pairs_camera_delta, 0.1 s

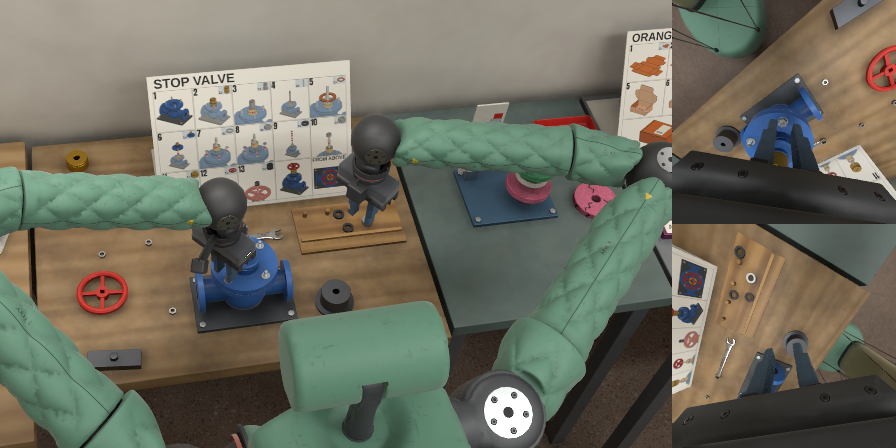R 50 -20 1866, -10 61 79, 77 54 -33, 26. L -203 84 1792, -5 57 82, -79 -52 31, 20. Base. Camera 2437, 10 -61 -79

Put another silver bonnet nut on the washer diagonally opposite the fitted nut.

R: position x=-49 y=+1 z=+10 rotation rx=+0.3 ry=+0.4 rz=-0.3 | L: position x=-16 y=-5 z=-30 rotation rx=-0.5 ry=-0.1 rz=+0.0 | base forward=+0 left=+0 turn_left=+0.0
